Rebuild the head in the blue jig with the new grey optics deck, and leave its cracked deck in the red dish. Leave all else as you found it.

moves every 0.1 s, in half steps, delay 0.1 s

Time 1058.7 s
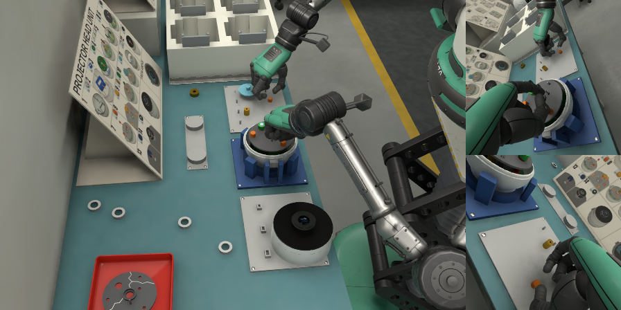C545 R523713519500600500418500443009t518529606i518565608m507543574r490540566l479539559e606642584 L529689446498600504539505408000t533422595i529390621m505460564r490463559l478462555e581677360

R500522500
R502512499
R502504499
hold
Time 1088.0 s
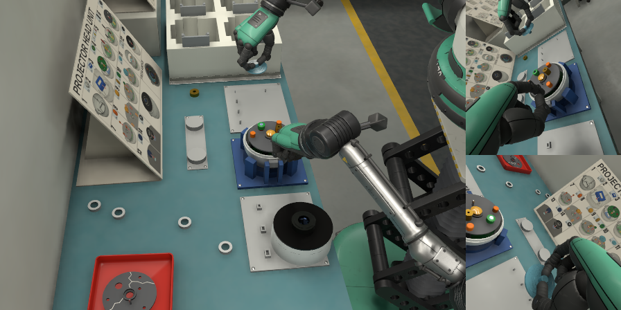C545 R513681502500600501418501443001t518535606i518557608m507545563r490542557l478541551e588638577 L531685428498600504539505408000t533422595i529390622m505460564r490463559l478462555e592669347

R518500399e441506461
R516500401e439504455
R516500401e438506447
R518502402
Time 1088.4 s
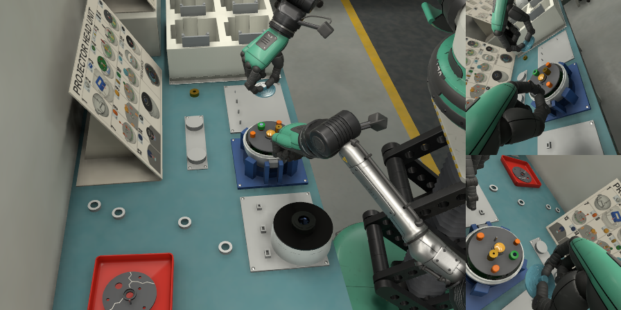C545 R516681480500600500418500443001t518535606i518557608m507545563r490542556l478542551e574640567 L531685428498600504539505408000t533422595i529390622m505460564r490463559l478462555e592669347

R515500409
R513498424
R509498445
R505500472
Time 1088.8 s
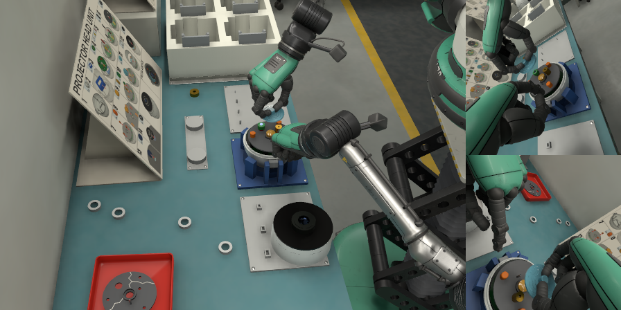C545 R519681462500600500418500443001t518535606i518557608m507545563r490542556l478542551e564641556 L531685428498600504539505408000t533422595i529390622m505460564r490463559l478462555e592669347

hold
R501500502
hold
R500502500
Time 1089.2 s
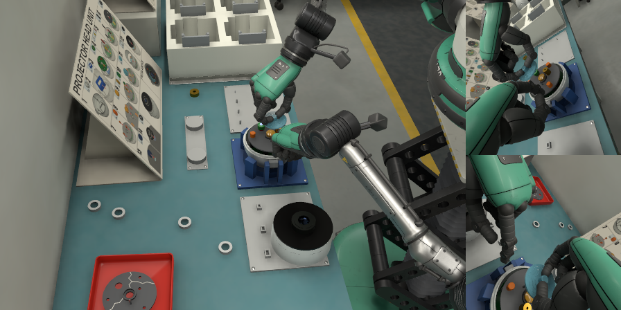C545 R520681459500600500418500443001t518535606i518557608m507545563r490542556l478542551e564642555 L531685428498600504539505408000t533422595i529390622m505460564r490463559l478462555e592669347

R499518498497500503500
R497534500492500506500
R498536501
R500528500497500503500e505510503
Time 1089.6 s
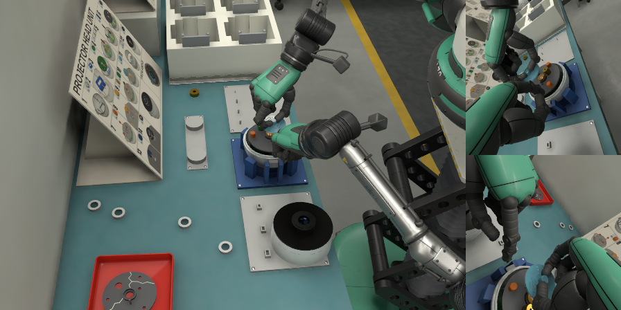C545 R519686459497600497418496443001t518535606i518557608m507545563r490542556l478542551e566645556 L531685428498600504539505408000t533422595i529390622m505460564r490463559l478462555e592669347

R499520498e503504503
R500514500
hold
R500500500
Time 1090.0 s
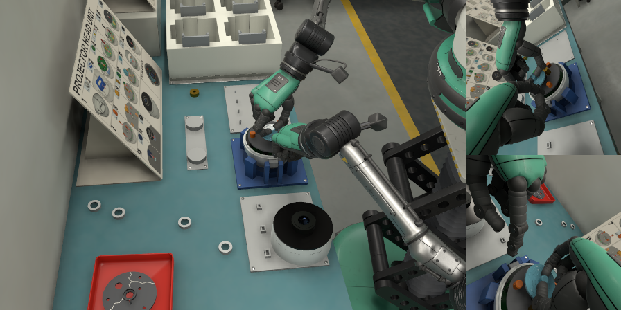C545 R519691459496600497418495443001t518535606i518557608m507545563r490542556l478542551e566646557 L531685428498600504539505408000t533422595i529390622m505460564r490463559l478462555e592669347

hold
hold
R500506500
R500514500
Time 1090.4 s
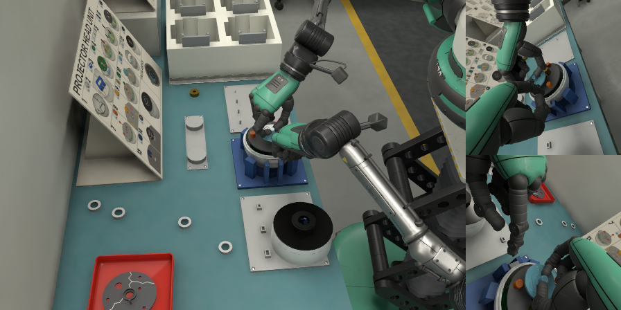C545 R519691459496600496418495443001t518535606i518557608m507545563r490542556l478542551e566646557 L531685428498600504539505408000t533422595i529390622m505460564r490463559l478462555e592669347

R500516500
R500512500
R501506502
R501506502
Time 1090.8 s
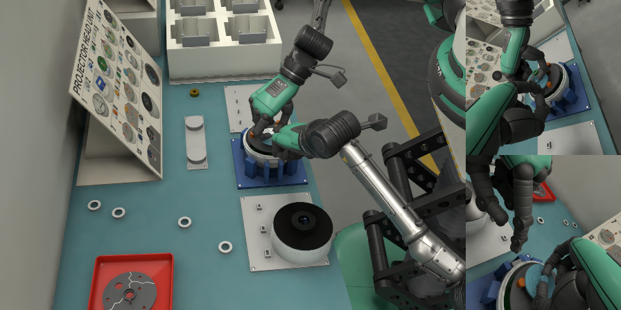C545 R519693459496600496418495443001t518535606i519557608m507545563r490542556l478542551e566647557 L531685428498600504539505408000t533422595i529390622m505460564r490463559l478462555e592669347

R500506500500500500500
Rt501508497i502490494r500501499
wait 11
Rt500504499i501495498
Rt500499500i500499500
Ri500501500
Rt500498500i500502500
Rt500497500i500503500
R501504502t500496500i499504500
